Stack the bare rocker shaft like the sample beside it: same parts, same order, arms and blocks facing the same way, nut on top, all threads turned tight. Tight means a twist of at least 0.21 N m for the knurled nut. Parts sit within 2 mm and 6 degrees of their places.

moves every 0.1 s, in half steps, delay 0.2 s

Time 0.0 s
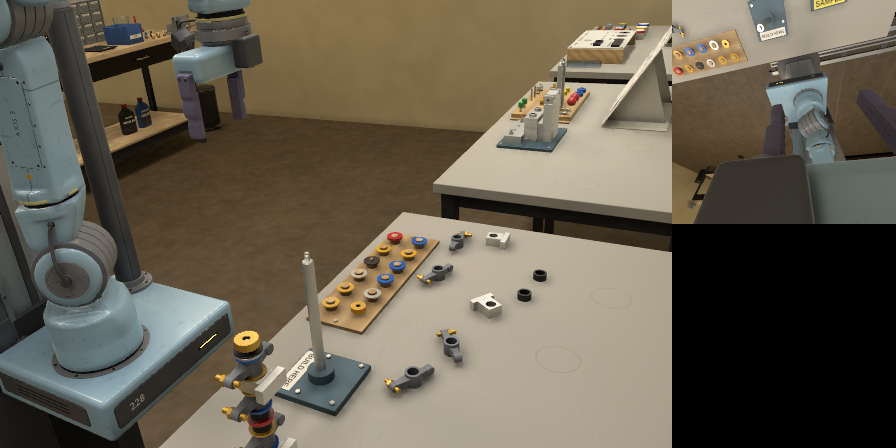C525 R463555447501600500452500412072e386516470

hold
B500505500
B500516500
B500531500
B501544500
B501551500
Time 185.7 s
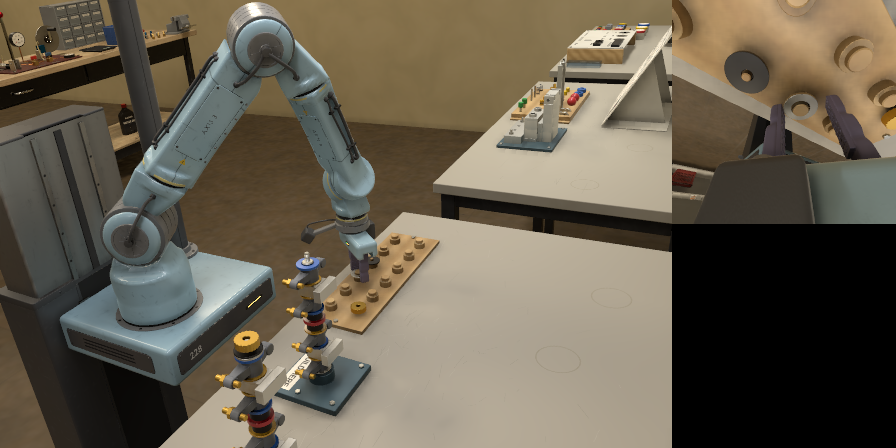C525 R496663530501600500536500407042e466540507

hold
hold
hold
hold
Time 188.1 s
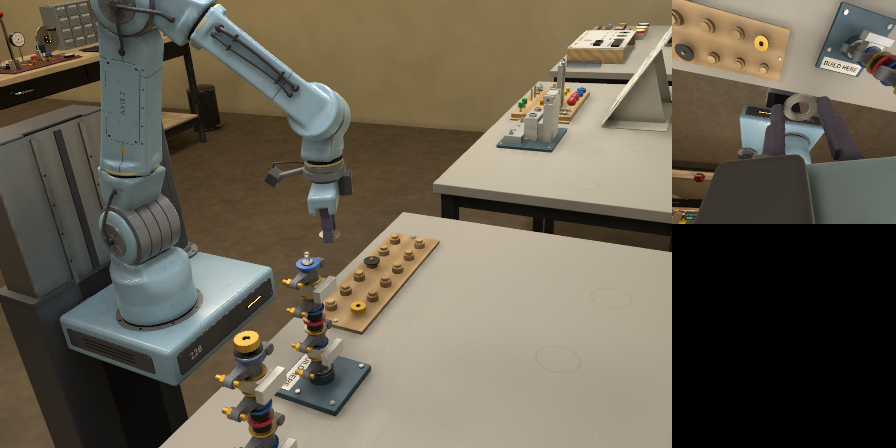C525 R487616484501600500490500400034e422519494

R486458404500522500500
R484476403500520500500
R486496419500514500500
R490510443500508500500
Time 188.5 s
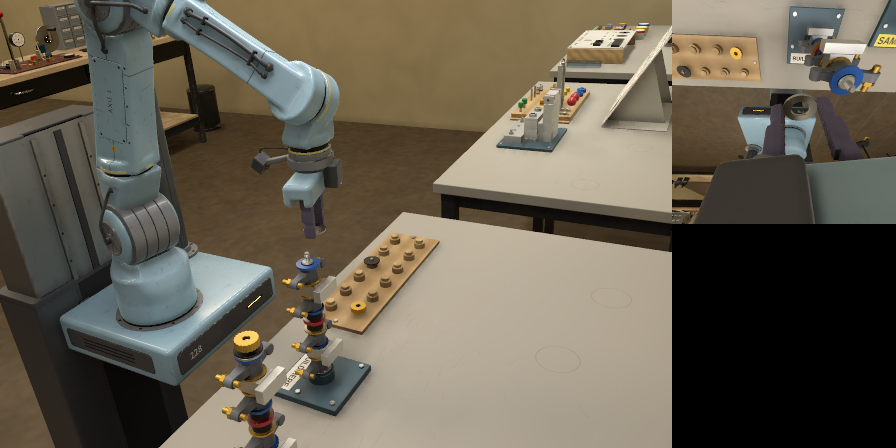C525 R484605464501600500473500404034e416518494

R495510470498504500500
R498506490
hold
hold
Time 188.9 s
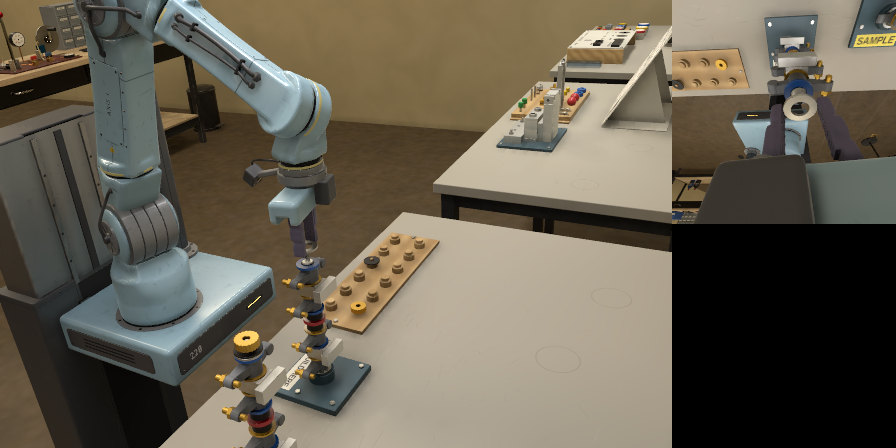C525 R482606454501600499467500405034e418519489

R502514500
R502526500
R502526500
R500516500
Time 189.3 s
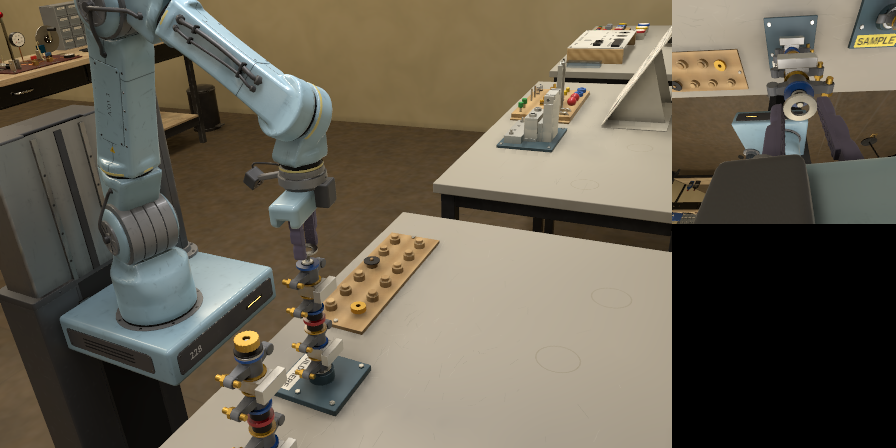C525 R482608454501600499468499405034e418519489

R498508500
R500504500
hold
hold
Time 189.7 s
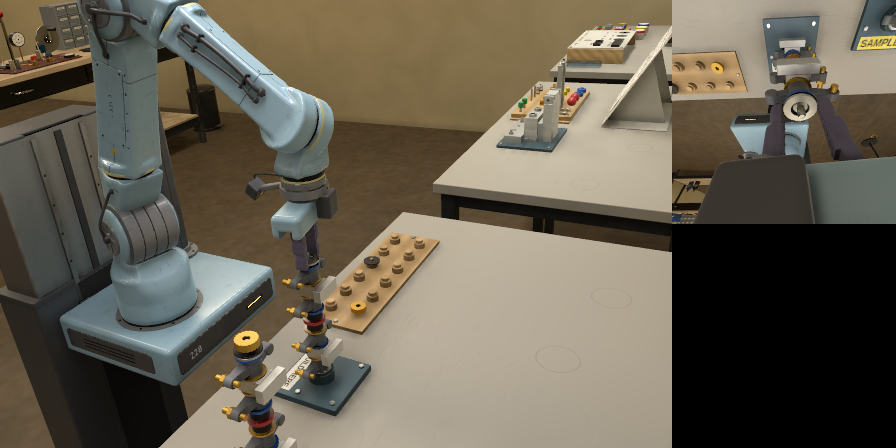C525 R482611454501600499468499405034e420519487

hold
R500500500500500500510
R500500502500500500508
R501500504
R501500504
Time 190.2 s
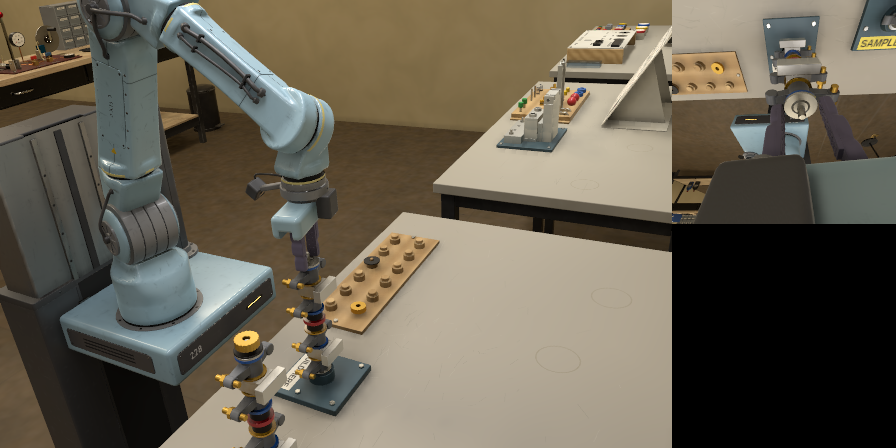C525 R482611454501600499468499405040e420520487

hold
hold
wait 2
R500484500
R500468502
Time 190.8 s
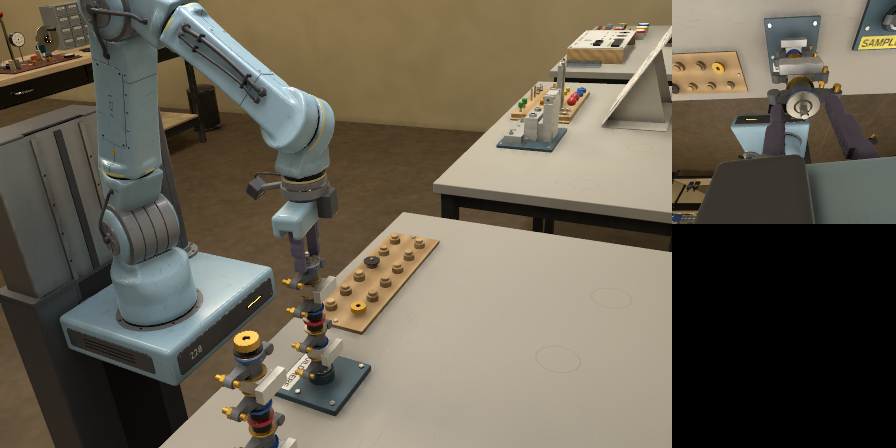C525 R482611454501600499468499405042e420519487

R501456510500496500500
R505454521500490500500
R510472549500482500500
R515496577500476500500
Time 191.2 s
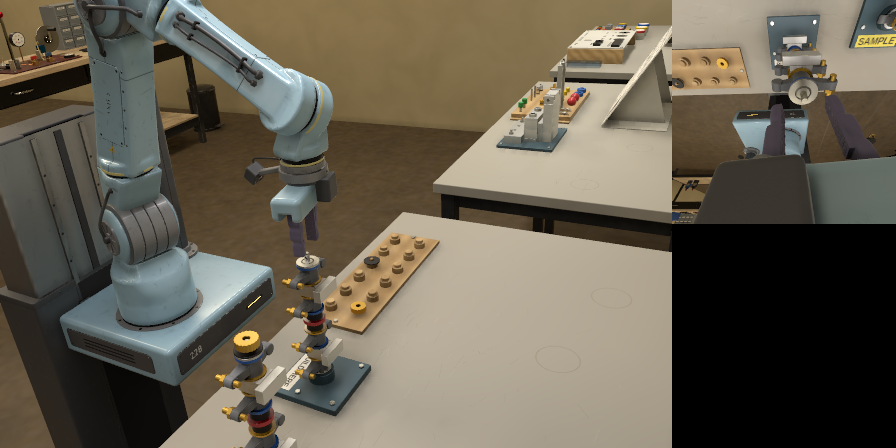C525 R482604456501600499470499405042e418519490

R519516592500470500500
R517530593500468500500
R516540589502468500500
R516548589502466500500
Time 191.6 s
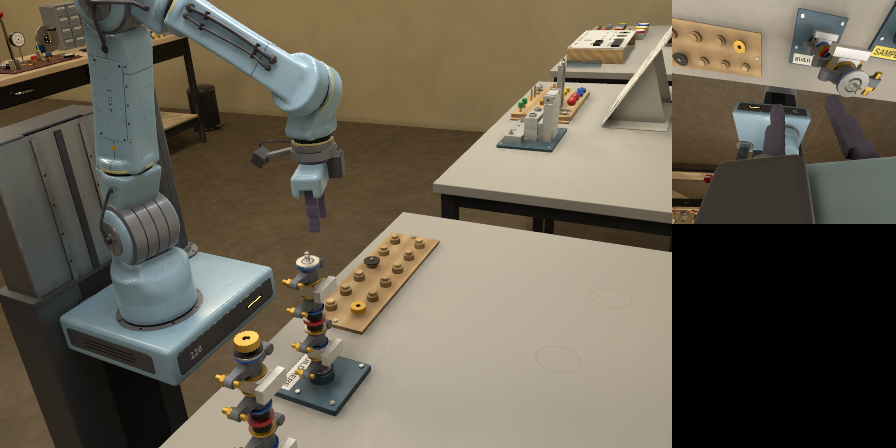C525 R486604472501600499489499401042e416518495

R515550583500466500500
R514552581500464500500
R516552580500464500500
R516552580500464500500
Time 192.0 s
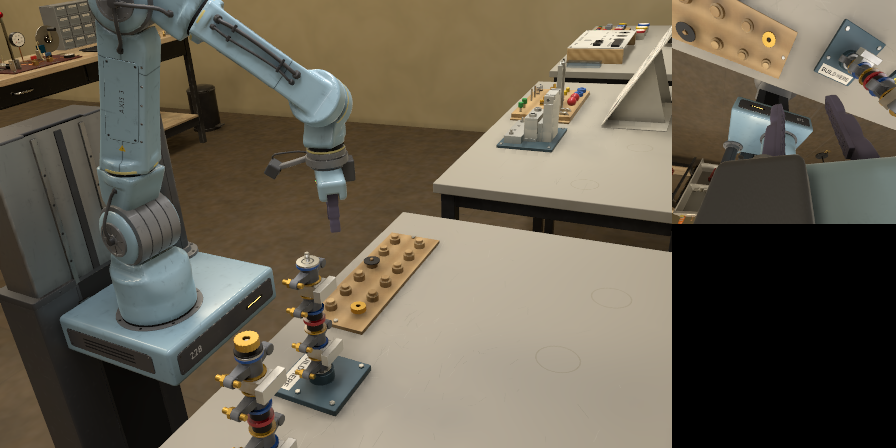C525 R489615491501600499514499401042e420518496

R518552580500466500500
R518550578500466500500
R521552581502464500500e568526499
R519552584502466500500e571530505
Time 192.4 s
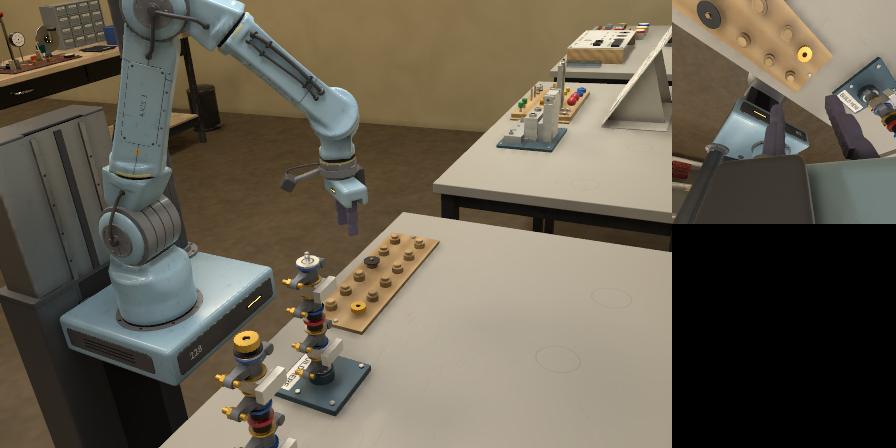C525 R493626509501600499540499408042e431521495

R519554582500468500500
R519556582500468498500
R520558578500468498500
R516560572500472500500
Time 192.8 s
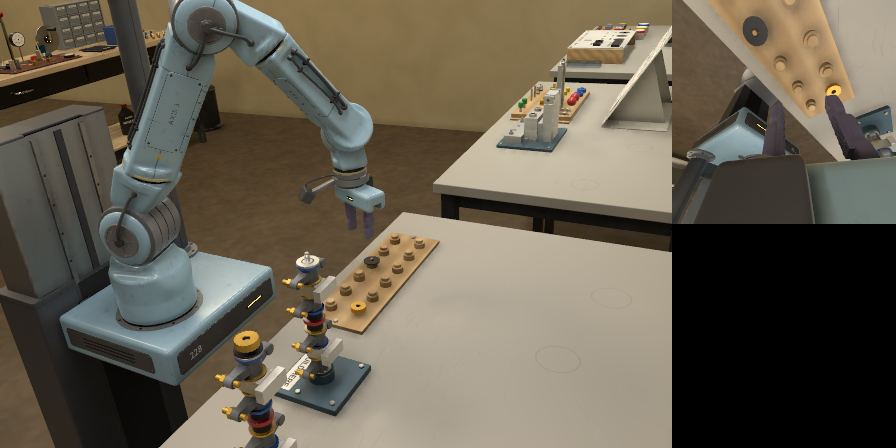C525 R498638527500600500562499422042e447528497

R512552555502478500500
R507542537502484500500
R502522518
R501506506
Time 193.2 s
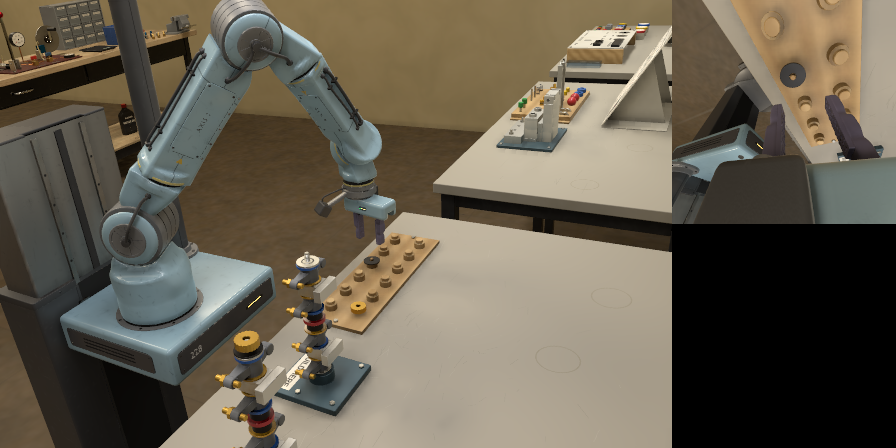C525 R501650541501600500577500436042e461536504

hold
hold
R500524500
R500546498
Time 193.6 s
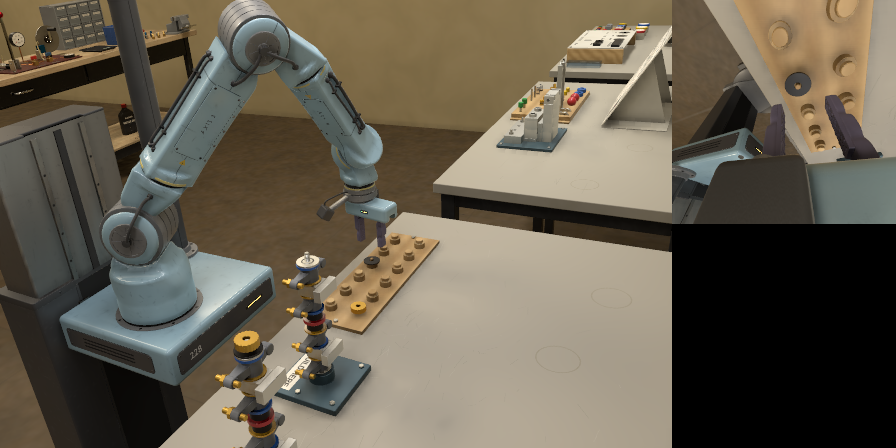C525 R501652542501600500578500437042e463538506

R502552500
R500540500
R500524498
R501512498
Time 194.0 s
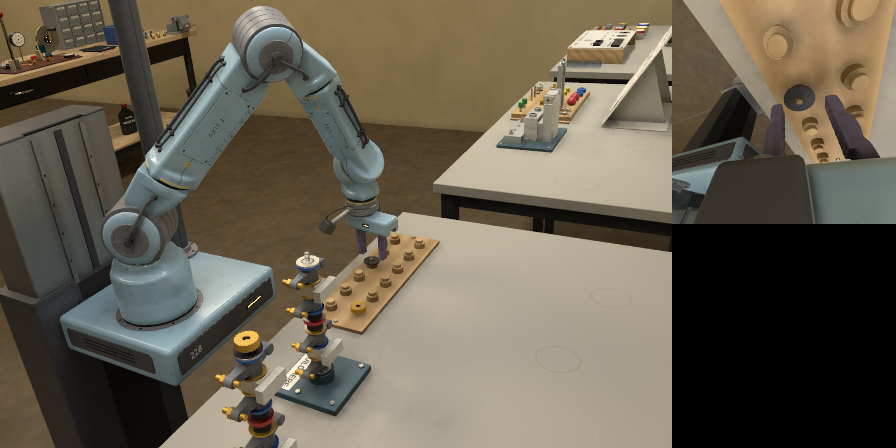C525 R501661542501600500578500437042e468542508

R501504498
hold
R500500500500500500484
hold
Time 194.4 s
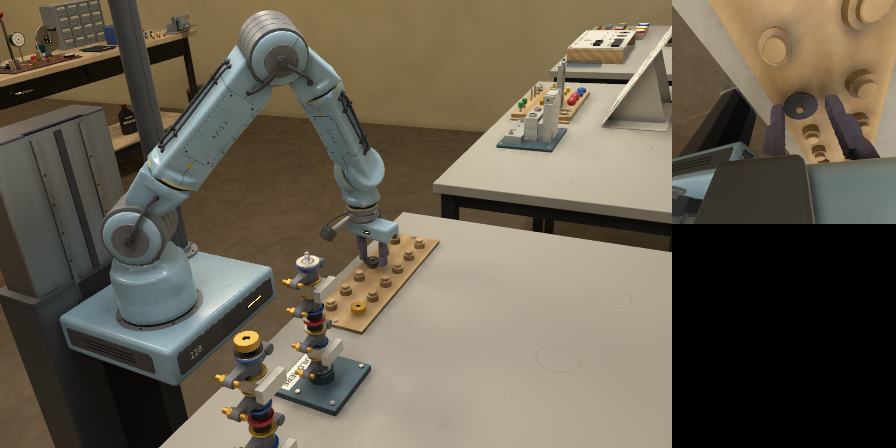C525 R502663542501600500578500437042e470544509

hold
hold
hold
R502500500
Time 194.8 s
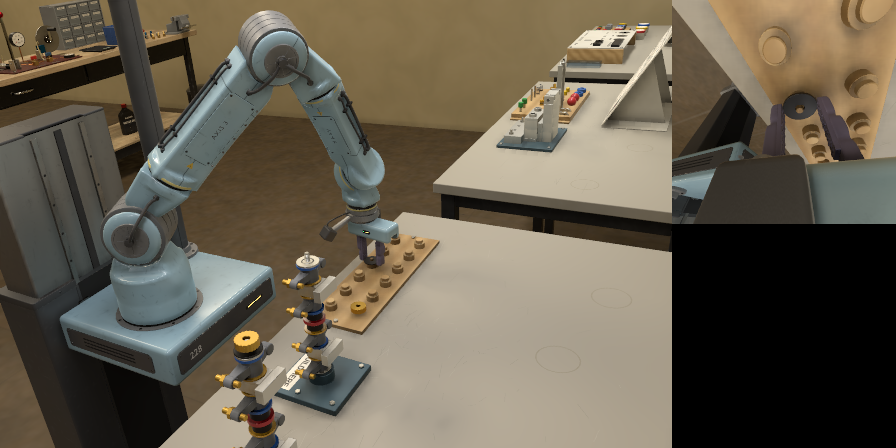C525 R502663542501600500578500437034e470544509

R502500500500500500490
R500500500
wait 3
R500484500
R499464496
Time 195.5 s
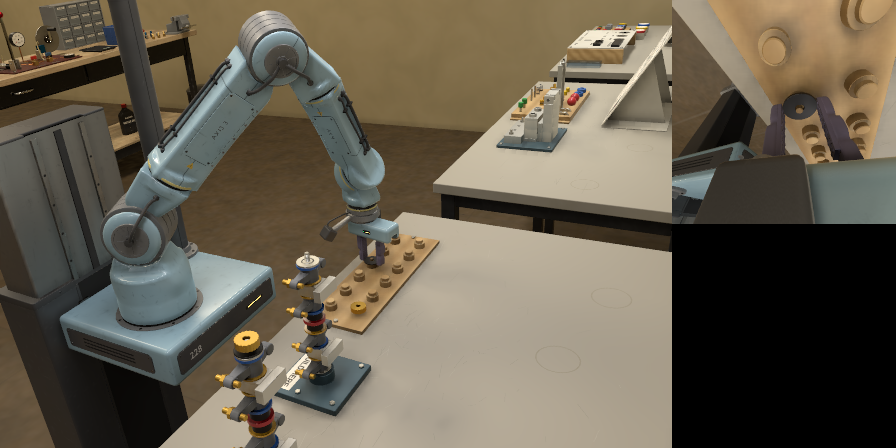C525 R502663542501600500578500437033e470544509

R495444479
R489432457
R481432435
R478438421
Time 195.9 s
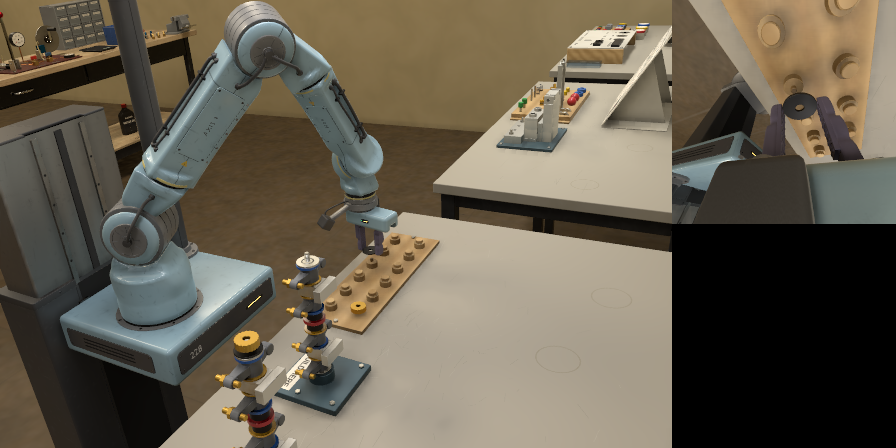C525 R501654539501600500578499437033e465540506

R476444413
R475446411
R478446413
R478446413
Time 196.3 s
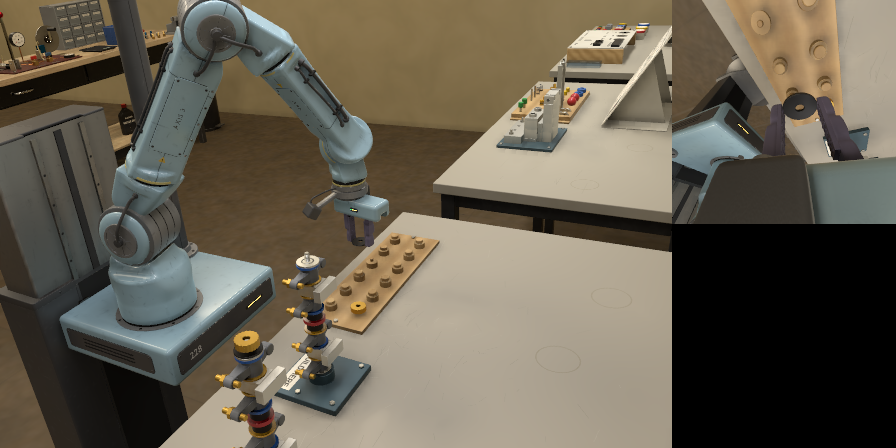C525 R496640521501600500578499437033e450530494

R477444411498500500500
R478444413
R478444413
R477446411
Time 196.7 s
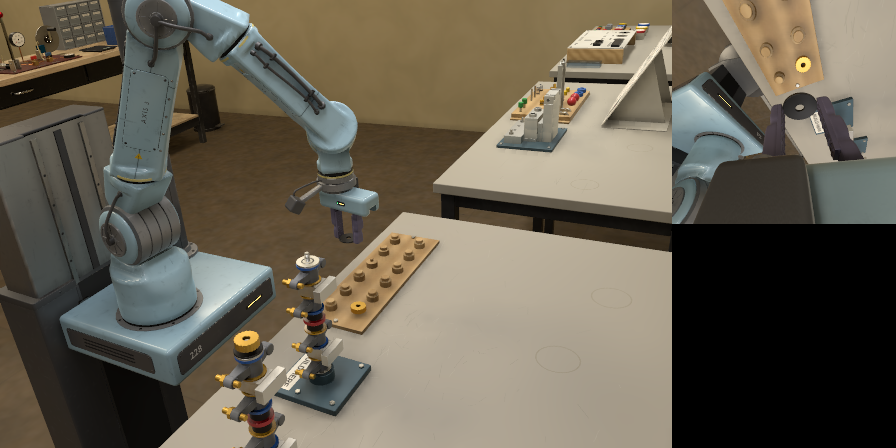C525 R491628502501600500578499437033e434523489

R477446411
R478446413
R477446411
R477448409
